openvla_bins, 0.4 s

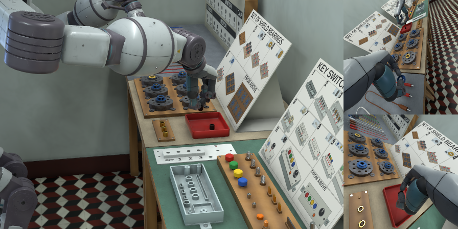R 87 -21 1693, 0 91 41, 58 -33 74, 1, tips 24 43 133, 27 72 135, 9 56 79. L -106 -217 2122, 1 92 40, -70 -28 66, 6, tips 24 -38 134, 27 -73 136, 9 -55 82. Base. Camera 707, -1 -92 -40

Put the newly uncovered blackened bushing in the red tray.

135 167 128 128 128 128 0 128 127 129 128 129 128 128 128 128 128 128 128 128 128 128 0 128 128 128 128 128 128 128 128 128 128 128 128
